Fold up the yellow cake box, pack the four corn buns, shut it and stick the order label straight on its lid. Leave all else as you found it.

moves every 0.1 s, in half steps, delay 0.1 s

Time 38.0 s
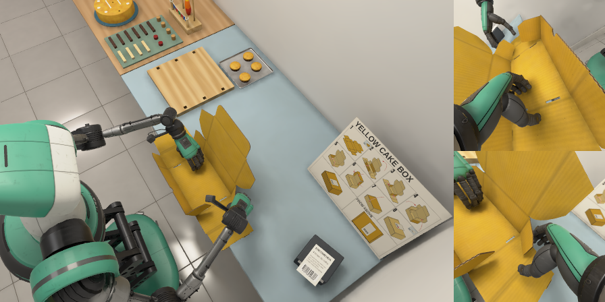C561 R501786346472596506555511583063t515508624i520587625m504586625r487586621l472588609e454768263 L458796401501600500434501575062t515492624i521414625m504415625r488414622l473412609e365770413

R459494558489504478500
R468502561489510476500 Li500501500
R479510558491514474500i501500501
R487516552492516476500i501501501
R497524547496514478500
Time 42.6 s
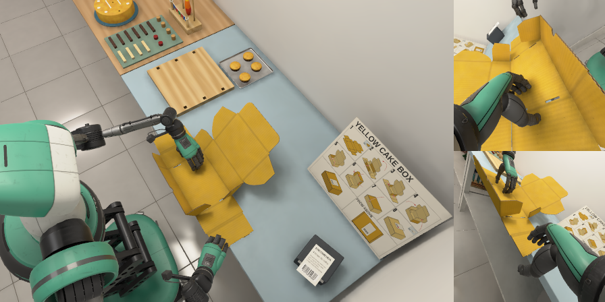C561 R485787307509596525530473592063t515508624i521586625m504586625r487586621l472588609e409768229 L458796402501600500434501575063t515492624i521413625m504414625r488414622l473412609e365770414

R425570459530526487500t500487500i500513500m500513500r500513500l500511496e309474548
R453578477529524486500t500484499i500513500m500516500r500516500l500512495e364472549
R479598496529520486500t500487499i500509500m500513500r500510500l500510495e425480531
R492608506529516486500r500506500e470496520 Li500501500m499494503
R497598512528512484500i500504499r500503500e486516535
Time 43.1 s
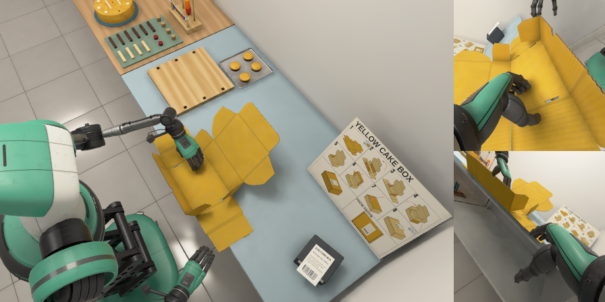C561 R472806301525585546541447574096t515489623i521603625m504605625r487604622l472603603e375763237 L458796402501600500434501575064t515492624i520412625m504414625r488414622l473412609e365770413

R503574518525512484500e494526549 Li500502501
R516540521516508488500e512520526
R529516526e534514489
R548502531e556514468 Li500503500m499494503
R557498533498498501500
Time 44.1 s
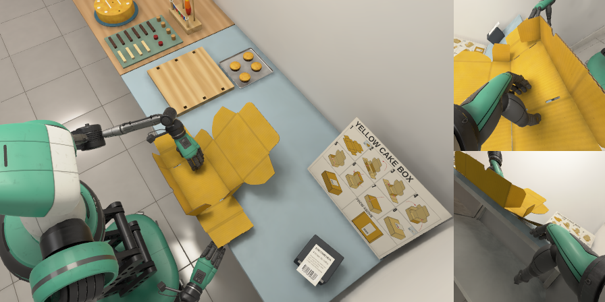C561 R483810309529574560533433567096t515488623i521606624m505606625r487607622l472605602e388769235 L458796401502600500434501575063t515492624i521413626m504414625r488414622l473412609e365770413

R511428504495468504500
R498424514495476506500m498501500
R485424526499486508500 Li500504499
R477434540504500512500e507476472
R475446551510512510500e492484486
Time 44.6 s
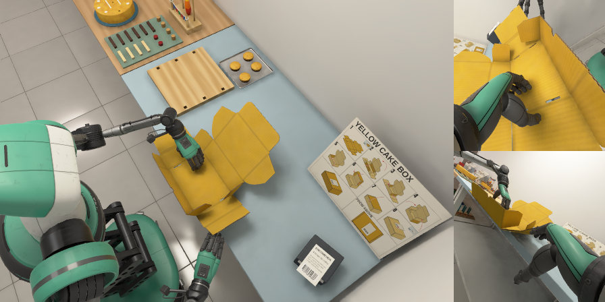C561 R482791312514577562522436574096t515488623i521605624m503606626r487607622l472605602e401763223 L458796401501600500434501575061t515492624i522417625m504414625r488414622l473412609e365770413

R473458565516526511500m501500500 Li500498501m498493503
R475466574520536513500 Li500497501
R471476571525538524500i501502499
R468484564531536535500 Li500497500
R466490558537534543500i501502499
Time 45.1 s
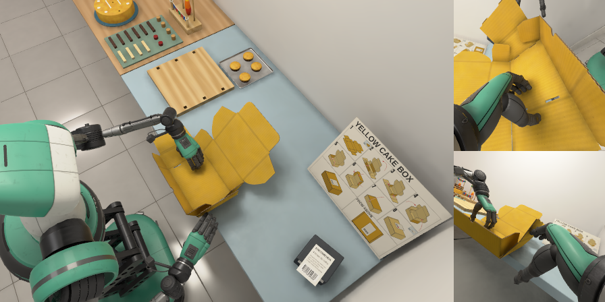C561 R474782328520569569548432555096t515488623i520604625m504607626r487607622l472605602e397761222 L458796402501600500434501575062t515492624i521417625m504414625r488414622l473412609e365770414

R468492554541532545500i501505499 Li500497500m499494503
R473496548548532541500e446520548 Li500496500
R482498543548532534500i502506498e492506513
R511504534530520523500e485522544 Lm499495503
R539496533i501501500e458544601
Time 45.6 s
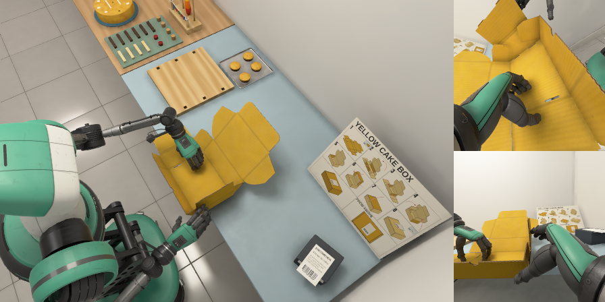C561 R467780340521547586580442512096t515488623i521609623m504607626r487607622l472605602e385765231 L458796402501600500434501575063t515492624i521415625m504413625r488414622l473412609e365770414

R550496530i500499501e465546611 Li499498500
R542496526497496502500i500498501e496534575
R530498523491490502500i500497501e520526540
R521500522484482499500e536522515 Lm499495503
R510500527475472496500i500497501e557522500 Li500501500
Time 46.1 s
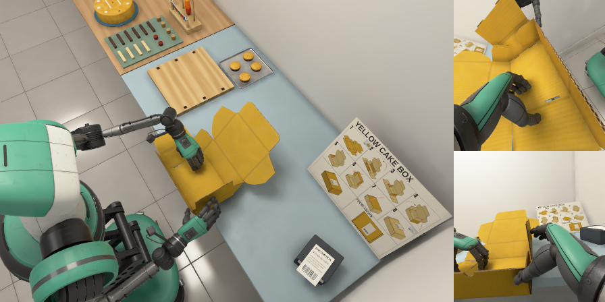C561 R475779346517548586581444515096t515486622i521607624m504607626r487607622l472605602e381774250 L458796402502600501434501575063t515492624i520413625m504414625r488414622l473412609e365770413

R502500533466466495500t500502501e579520486 Lm499495503
R498500534457470492500e583518488
R497502532451476491500t500503501e573518508 L498528501i501501500
R496502528447486489500e557520530 L497516502i501501500
R496502525449494488500t500504501e555518531 L498502504
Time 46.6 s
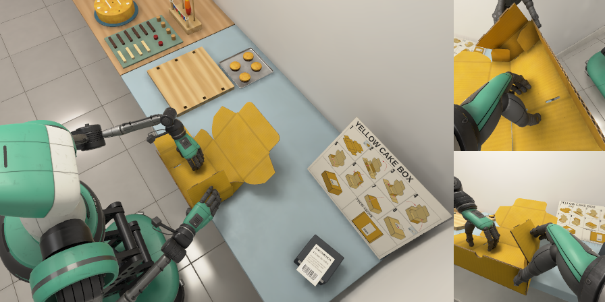C561 R475780352502573568571451551096t515486622i521606624m504607626r487606622l472605602e398779249 L458796401501600501434500575063t515492624i521414625m504415625r488414622l473412609e365770413

R499502518464500492500t500504501i501498500e542510519 L498488504i500501500
Rt500503501 L500478503m500496501
L500480500m501500499
Rt499500500i500494502 L499490498m501504498
Ri500491503 Lm501505498
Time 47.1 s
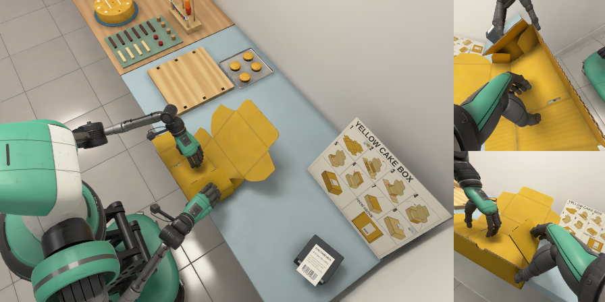C561 R475780354506585552568458560096t515489623i521607623m504607625r487607622l472605602e406781254 L458793402498600502434497575064t515492624i521414625m503410627r488414622l473412609e366769415

Rt500499500i500489504 L500500500
Rt500499500
Rt500499500i500490503
Ri500490502
hold
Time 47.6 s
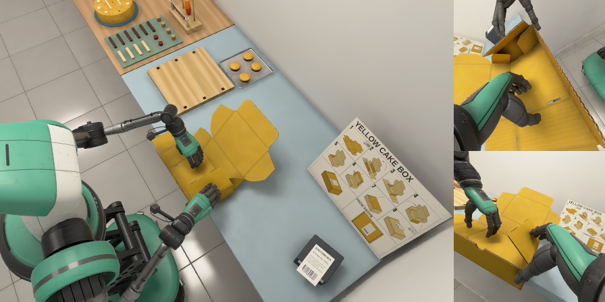C561 R475780354506585552568458560096t515487623i521603625m504607626r487607622l472605602e406781254 L457793402497600503434496575062t515492624i521414625m504414626r488414622l473412609e366768415

L497474512494484502500
Ri500492502 L491426534486456508500
Ri499491502 L487394552478434511500e498492511
L489392558475424514500
Ri499492502 L495410561468426514500
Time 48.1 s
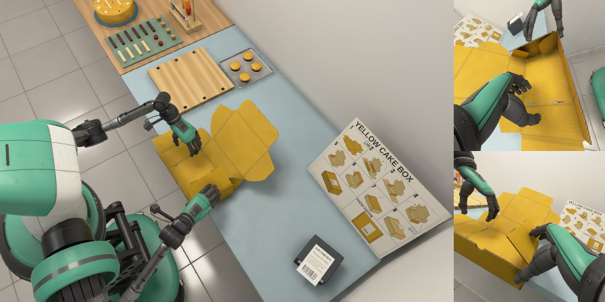C561 R475780354506585552568458560096t515487623i521600626m504607626r487607622l472605602e406781254 L455778409494599490414500551062t515492624i521414625m504414626r488414622l473412609e366767417

L506426568461430511500
L520440577456434508500
Ri500493501 L538448589452436506500
R498504501i500494501 L558454594451436504500
L573462598451436504500
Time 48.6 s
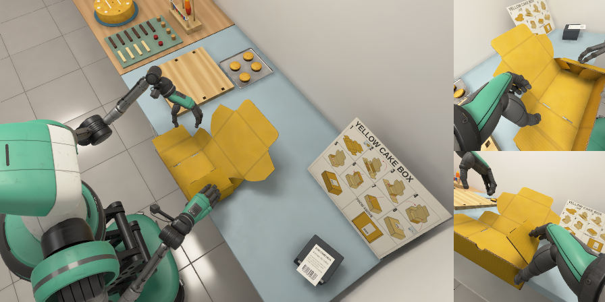C561 R475780354507585552568458560096t515487623i521599626m504607626r487607622l472605602e406781254 L460760426503588453400500494062t515492624i521415625m504414626r488414622l473412609e370765419

L582470593452436503500
L589480583452436503500
L595490564461448501500
L603498545477468502500
Rt500501500i500495501 L614500525493486500500
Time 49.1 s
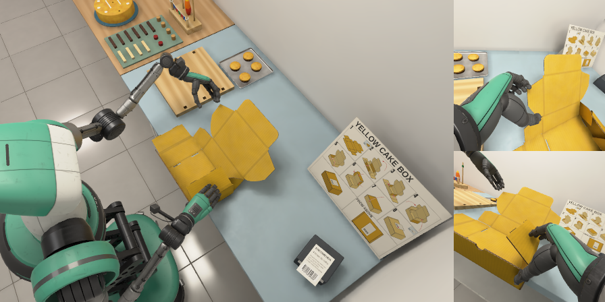C561 R475780354507585552568458560096t515487623i521599626m504607626r487607622l472605602e406781254 L482753446531564430415486450062t515492624i521415625m504414626r488414622l473412609e385757420

L623502511500494500500
L602510484
L557524450
L519540428
L505544419
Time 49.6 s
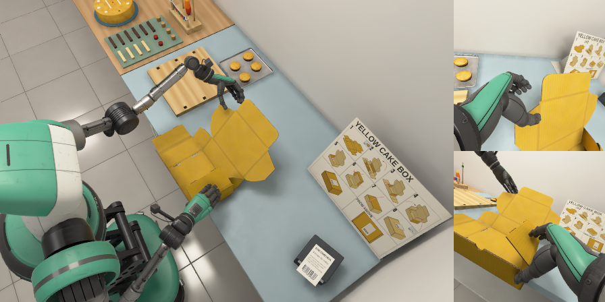C561 R475780354506585552568458560096t515488623i521599626m504607626r487607622l472605602e406781254 L504756443533563429417484447062t515492624i521415625m504414626r488414622l473412609e401744418

L496524431
L480492450
L463468467
Ri499494501 L455460473
L451462471
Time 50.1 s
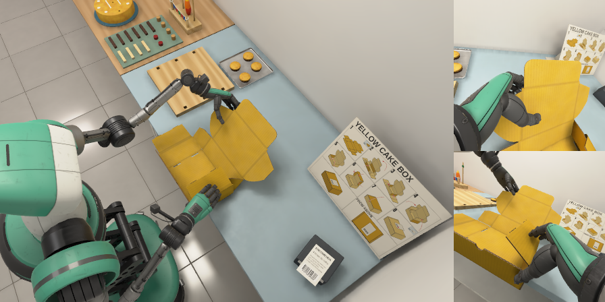C561 R475780354506585552568458560096t515488623i521599626m504607626r487607622l472605602e406781254 L500756430534563430417485446062t515492624i521415625m504414626r488414622l473412609e396757412

L449464468502502499500
Ri500494501 L444468465502502496500
L437468462504502495500
Ri500494502 L435474459502502493500
Ri500493502 L435480459502502493500e457534479
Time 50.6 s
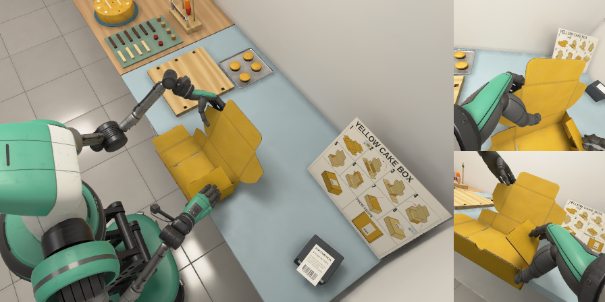C561 R475780354506585552568458560096t515488623i521598626m504607626r487607622l472605602e406781254 L486748421536564432417489446062t515492624i521415625m504414626r488414622l473412609e387764411

Ri500495501 L439490461504502492500
Ri500497500 L443494463505502494500
Ri500499500 L447498465505502494500
Ri500499500 L449498468504502492500
R496506505492502496500 L459500475502502493500
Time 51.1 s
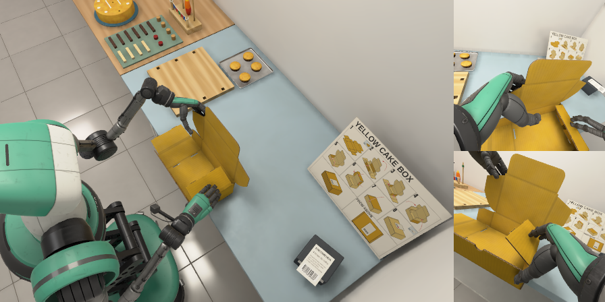C561 R475780354506585552568458560096t515488623i521598626m504607626r487607622l472605602e406781254 L472746411540564435416497445063t515492624i521414625m504414626r488414622l473412609e375772406

R496510515480506487500i500499500 L478500487
R495512524471510481500e515510531
R498514527467512479500i500498500e538506521
R500508520464508489500i500497501e559506526 L499488516
R500492510463500507500i500499500e579502546 L490466540
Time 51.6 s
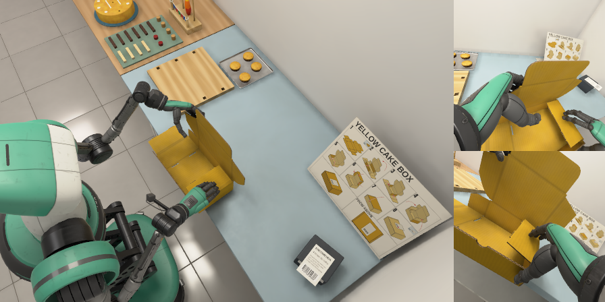C561 R474783357521592534567462563096t515488623i521597626m504607626r487607622l472605602e408782258 L468746408541564435416499446063t515492624i521414625m504414626r488414622l473412609e370775403

R500482503460492523500i500499500e606496556 L477448562503504500500
R500478500459490528500i500497501e611488565 L464442569508510501500
R500482500467492522500i500495502 L457460549518526504500
R499488498482496513500 L453496520533546508500
Ri501496500 L452530496544560509500
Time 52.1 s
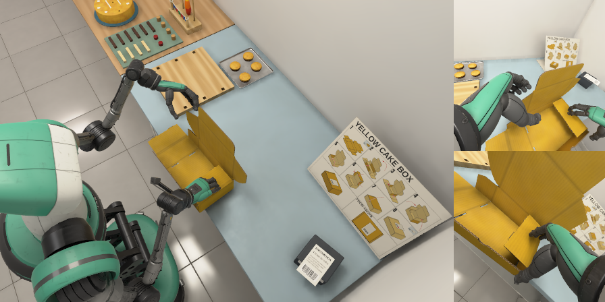C561 R474779357505600505568493573096t515488623i520599626m504607626r487606622l472605602e430781271 L460736421532570436410502457062t515492624i521415625m504414626r488414622l473412609e373768414

Ri501499500 L451554484547564510500e457472542
Ri501502499 L458568481547566510500e455476536
Ri501505498 L470576483546566508500e457468539
R500504500i501507498 L488594474542568503500e471480524
Ri501508497 L509628456537572503500
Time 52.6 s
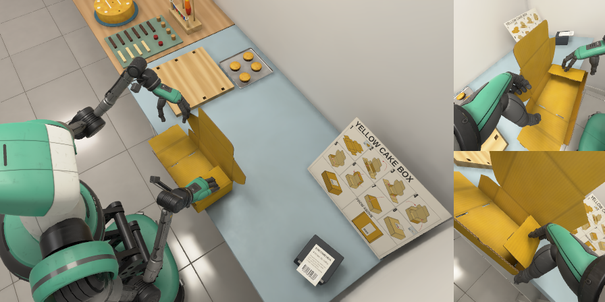C561 R473778356504600505568494574096t515488623i520596627m504607626r487606622l472605602e431780273 L448747420501594465401505510062t515492624i521415625m504414626r489415621l475406607e364760425

Ri501509497 L528658437531574502500r498499500l497509503
Ri501507498 L540652433531574495500l496507503
L532632436527566490500r498497500l498506502
Ri500504499 L522618446524554489500r500499500l499501500
L514602462516534491500l501499499
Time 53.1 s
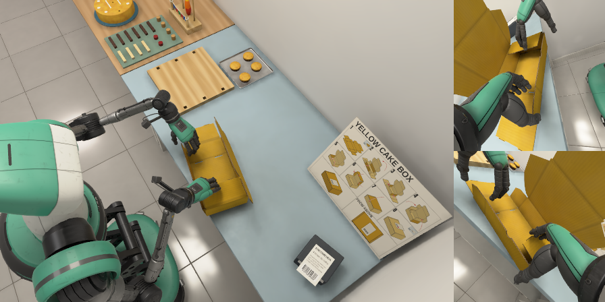C561 R474779356504600504568494573096t515488623i522606624m504607625r487607621l472605602e431781273 L454782407494600497424498565062t515492624i521415625m504414626r487413622l471414610e363763422

Rm500499500 L510588477506516495500
L507566490
L504544495l500499500
L498532501
L498530501m499497501
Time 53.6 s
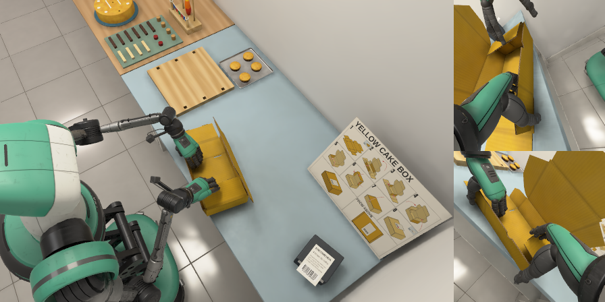C561 R474778356504600505568494573096t515488623i521606624m504607625r487607621l472605602e431780273 L457796403500600501431499573060t515492624i521417625m504417624r487413621l472412609e363767418

Rm501499500 Li500497501m500496501
Lm499495501
Li500496501m499494501
Li500495501m499493501
Rm500499500 Lm500493502
Li500494501
R504500502 Lm500494502
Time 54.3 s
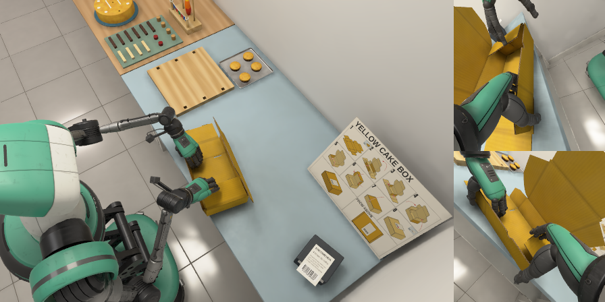C561 R474778356504600505568494573096t515488623i521606624m504606625r487607621l472605602e431781273 L457796403501600499431501573060t515492624i521417625m504416625r487413621l472412609e362767417

Lt499500501i499493501m500494502
Lm500493502
hold
Li499492501
Lt500500499i499492500
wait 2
Rm500499501 Li499491499
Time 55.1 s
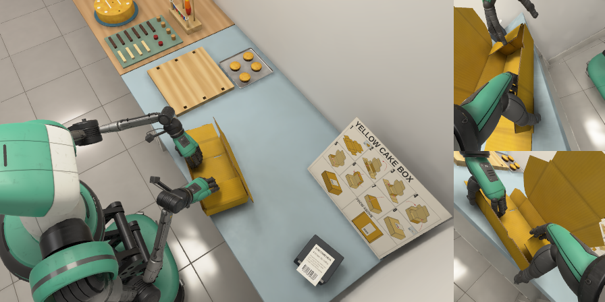C561 R474778356504600505568494573096t515488623i521606624m504606625r487607621l472605602e431780273 L457796403501600499431501573062t515492624i521416626m504414625r487413621l472412609e362767417

hold
hold
Li499491500
Li499490500m500494502
hold
hold
Rm500500499
Li498489499
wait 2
Rm500500501
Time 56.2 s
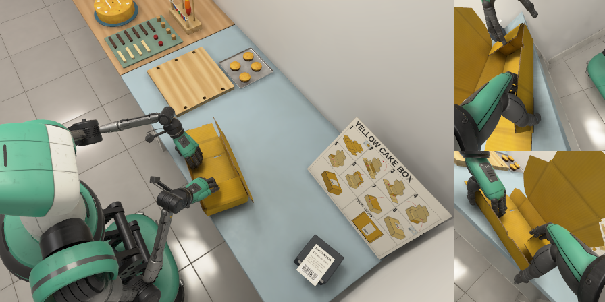C561 R474778356504600505568494573096t515488623i521606624m504606625r487607621l472605602e431781273 L457796403501600500431501573064t515492624i520412625m504414625r487413621l472412609e362767417

Li500496500
Li501498500m500493503
Li501499500
Li501500500
Li501502501m499492504
Lt501500501i501503501
Li501503501
Rm500501500 Li502504500
Lt500499500i502505500m499490503
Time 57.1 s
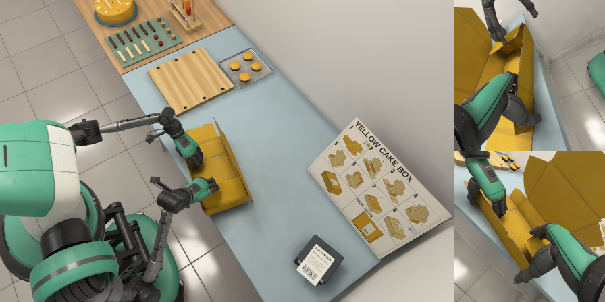C561 R474778356504600505568494574096t515488623i521606624m504606626r487607621l472605602e431780273 L457796402502600500431501572065t515492625i520410626m504416625r487413621l472412609e362767417

Li502505500
Li501505500m499489503
Li501506500
Lm499488503
Rm499500499 Li500506500
hold
Lt499500499m499487503
Li499505500
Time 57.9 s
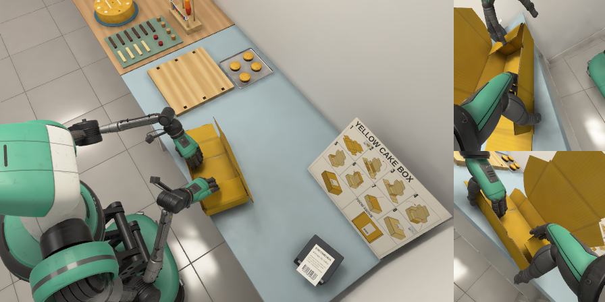C561 R474778356504600505568494573096t515488623i521606624m503606625r487607621l472605602e431780273 L457796402501600500431501573061t515491625i522414625m504416625r487413621l472412609e362767417

Lm499486503
hold
Rm501500501
Lt500500501m499485503
Li499504501
hold
Lm499484503
hold
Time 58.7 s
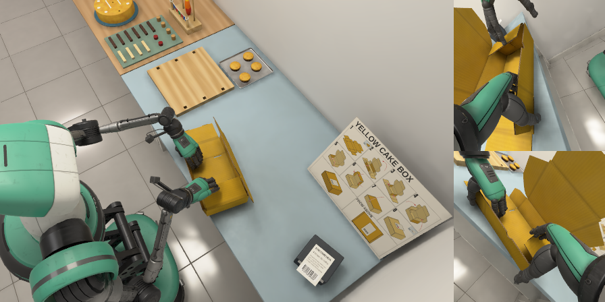C561 R474778356504600505568494573096t515488623i521606624m504607625r487607621l472605602e431780273 L457796402501600500431501573062t515492625i521415626m504416625r487413621l472412609e362767417

hold
hold
Lm499484503
hold
Lm499483502
Li499504500
hold
Rm501500500 Lm500482502
Li499504499
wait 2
Lm499482502
hold
Rm500499500 Li501499501
hold
Li501498501
Li501498500
Rm500499500 Li501497500m498483502
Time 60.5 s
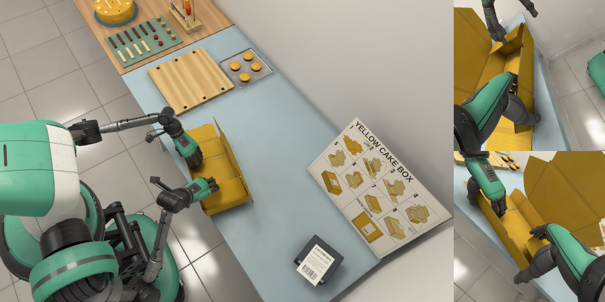C561 R474778356504600505568494573096t515488623i521606624m504607625r487607621l472605602e431780273 L457796403501600500431501572061t515492625i520417625m505414625r487413621l472412609e362767417

hold
Li501496500
Li501496500
Li501496500
Li501496500m498483502
hold
Li500498500
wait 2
Li499500500m498483502
Rm499499500
Li499501500
hold
R506504501m500499501
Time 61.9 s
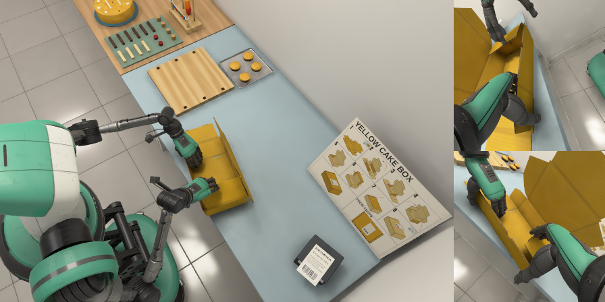C561 R474778356504600505568494574096t515488623i521606624m504606625r487607621l472605602e431780273 L457796403501600500431501573063t515492625i521413625m504414625r487413621l472412609e362767417

Li500502500
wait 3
Li499503501
Rm500499500
hold
hold
Li500503500
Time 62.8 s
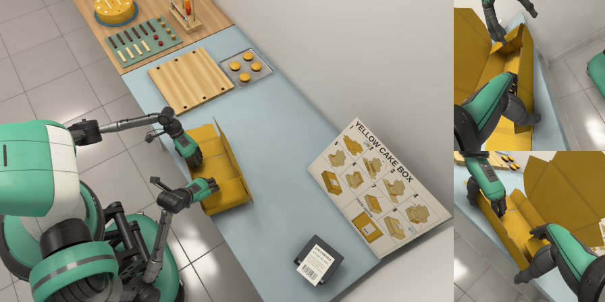C561 R474778356504600505567494574096t515488623i521606624m504606625r487607621l472605602e431780273 L457796403501600500431501573063t515492625i521413626m503414625r487413621l472412609e362767417

Lm499484502
Li500504500
Lm500484502
hold
Lt500500499
hold
hold
Li499505499
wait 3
Rm500500499 Li500500501
Lt500500501
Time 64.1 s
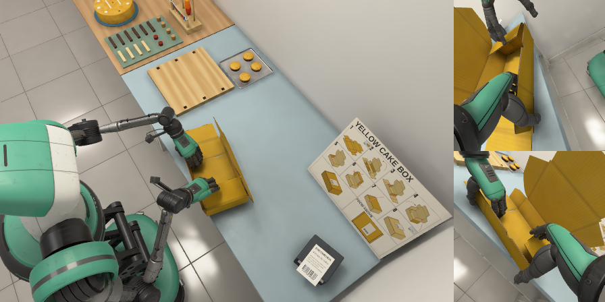C561 R474778356504600505567494574096t515488623i521606624m504606625r487607621l472605602e431780273 L457796403501600500431501572061t515492624i521418625m504414625r487413621l472412609e362767417

Li500499501m499485503
Li500498500
Rm500500501
Li500497500
hold
Lt500500499i500497500
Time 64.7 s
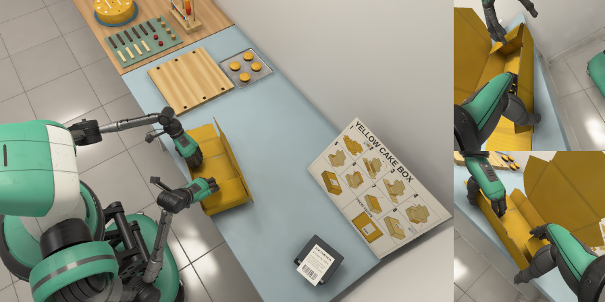C561 R474778356504600505568494573096t515488623i521606624m504606625r487607621l472605602e431780273 L457796403502600500431501572062t515492625i521417625m504414625r487413621l472412609e362767417

Li500496500
hold
Lm498486502
Li501498501m498486503
hold
Lt500500501
Li501499500
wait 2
Lm498487502
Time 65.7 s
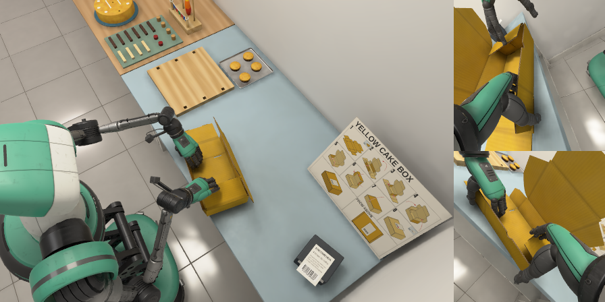C561 R474778356504600505568494574096t515488623i521606624m504606625r487607621l472605602e431780273 L457796403502600500431501573063t515492625i521414626m504414625r487413621l472412609e362767417

hold
Lt500500499i501500499
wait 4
Rm499499500 Lt500500501i500501501
hold
hold
hold
Rm500500501 Li499502500
hold
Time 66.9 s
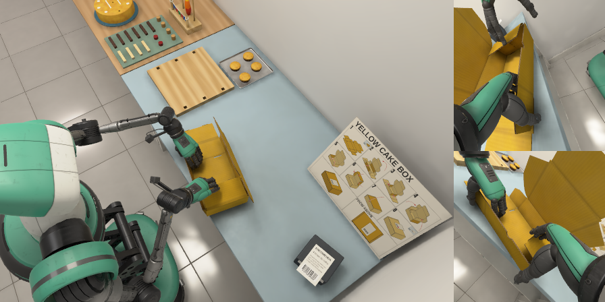C561 R474778356504600505567494574096t515488623i521606624m504606625r487607621l472605602e431780273 L457796403501600500431501573063t515492625i522414626m504414625r487413621l472412609e362767417

hold
Lt500500499
Lm499487503
hold
Rm500500499 Li499502500m500486503
hold
Lt500500501i499502500m500486503
hold
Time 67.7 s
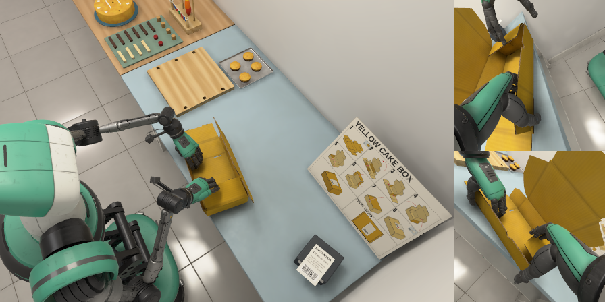C561 R474778356504600505567494574096t515488623i521606624m504606625r487607621l472605602e431780273 L457796403501600500431501573063t515492624i521414625m504414625r487413621l472412609e362767417

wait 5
Lt500499499i500502500
Rm500500501
hold
hold
Lt500501500
R504502502500498503500
R507500500508496514500e515494486
R510498497517492530500e519494478
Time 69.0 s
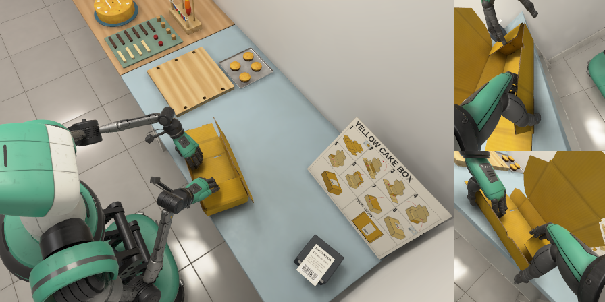C561 R474778356503600505567494574096t515488623i521606624m504606626r487607621l472605602e431780273 L457796403502600500431501573062t515492624i521414625m504415625r487413621l472412609e362767417

R512496493523490538500
R514496492523486538500m501500499
R517496490516478535500 Li499502501
R522496486510470530500
R522496483505464524500
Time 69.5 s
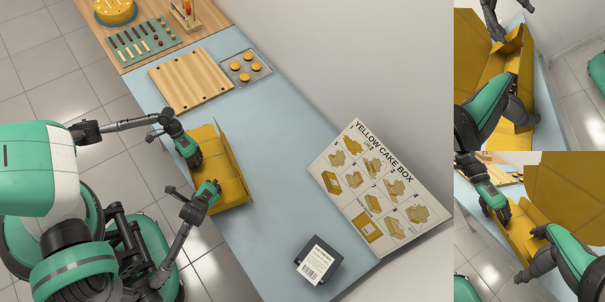C561 R475776354472594519558500582096t515488623i521606624m505606625r487607621l472605602e434780270 L457796403502600500431501573062t515492624i521414626m504414625r487413621l472412609e362767417

R522500483503460518500m499500500 L498530501
R522504486500458507500 Li500502500
R523506488497456500500
R522506489496454495500
R523506490496454495500r500499501e555466494
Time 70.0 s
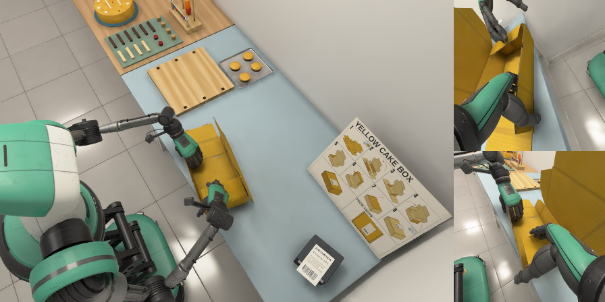C561 R480775350460591508525503597096t515488623i521606624m504606625r487607621l472605602e444775272 L457796403502600500431501573062t515492624i521415626m504414625r487413621l472412609e362767417

R521506492502458489500e546470488 Li500502499
R521508492505460484500
R518510491510462480500
R520512493513464478500 Li500499500m499485502
R518516494516468475500
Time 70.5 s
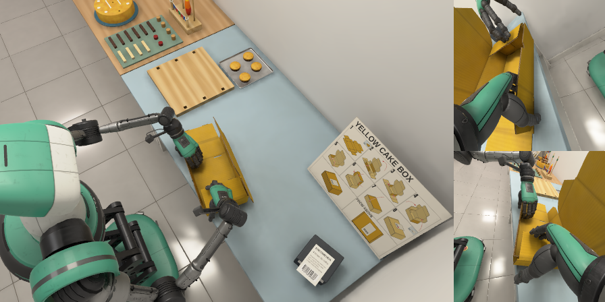C561 R484776347471596499489497599096t515488623i521606624m504606625r487607622l472605602e453769271 L457796403502600500431501573061t515492624i521417625m504414625r487413621l472412609e362767417

R515518496519470476500r500499500 Li500498500
R512518496524476472500
R510518497527482472500m500499501r500500499 Li500498501
R506514498518490481500
Rr500501500 Lm499487503
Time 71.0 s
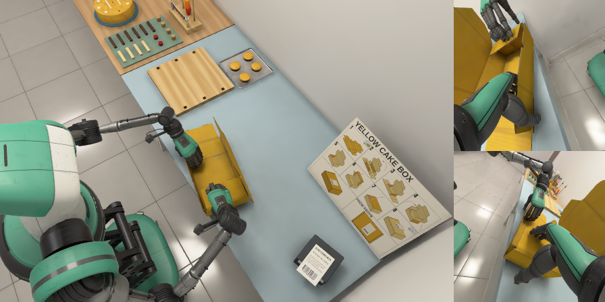C561 R488780346492599515466483593096t515488623i521606624m504607625r487606622l472605602e451770266 L457796403502600500431501573062t515492624i521416625m504414625r487413621l472412609e362767417

Li500498500
Li500497500
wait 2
Rm501498500
Lm499488503
Li500496500
hold
Rm500498501
hold
Li500496500m498488503
hold
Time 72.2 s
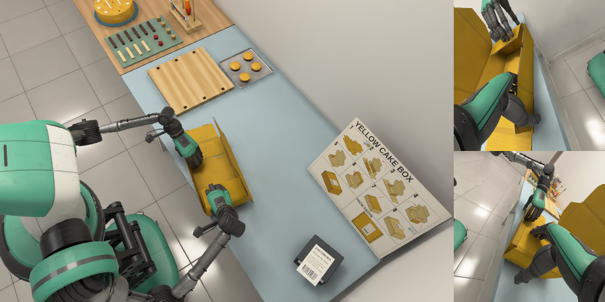C561 R488780346494598516465483592096t515488623i521606624m504607625r487607622l472605602e450771265 L457796403502600500431501573063t515492624i521414626m504414625r487413621l472412609e362767417

hold
Li501500500
Li500502500
Li500503500
Rm500497500
Li500502500
Li500502500
Li500502500
R504504502500500500500 Li500502500
Li500502500m499488503
hold
